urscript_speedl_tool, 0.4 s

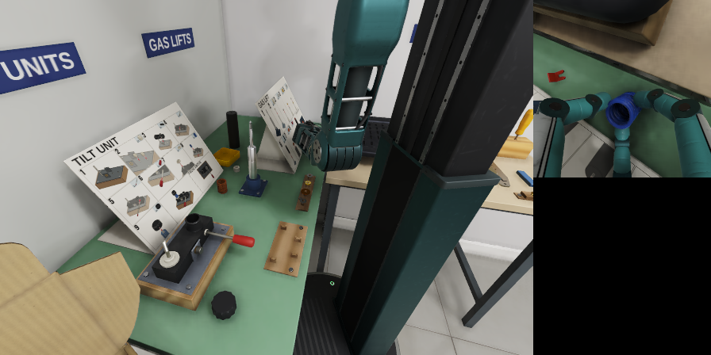R 208 495 887, 26 85 46, -42 53 -73, 30, tips 0 -23 151, 21 12 152, -20 12 152. Base. Camera 529, -1 57 82, 100 1 0

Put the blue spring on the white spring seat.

speedl(in_tool([-0.003, 0.000, -0.027, -0.02, -0.04, -0.03]), a=5)
rq_move(229)
set_thumb([0.000, 0.000, 0.000])
set_index([0.000, 0.000, 0.000])
set_middle([0.000, 0.000, 0.000])
set_base([0.000, 0.000, 0.000])
